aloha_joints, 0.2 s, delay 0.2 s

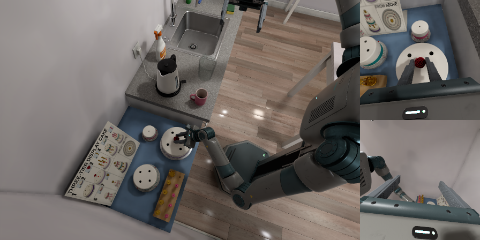R joints 126 41 -128 99 26 59 -105, 549 -44 755, -25 96 -11, 97 25 0, 128. L joints 11 24 -30 102 -2 -73 -131, 627 277 121, 60 17 -78, 26 -97 -1, 36. Torso joints 927. Base. Camera 442 592 1196, 20 -37 -91, -86 -51 2
[0.196, 0.427, -0.517, 1.786, -0.034, -1.272, -2.284, 0.28, 2.193, 0.723, -2.239, 1.728, 0.461, 1.026, -1.826, 1.00, 0.927, 0.000, 0.000, 0.000]

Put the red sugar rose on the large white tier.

[0.183, 0.414, -0.517, 1.735, -0.054, -1.217, -2.279, 0.25, 2.192, 0.723, -2.239, 1.727, 0.461, 1.026, -1.827, 1.00, 0.927, 0.000, 0.000, 0.000]
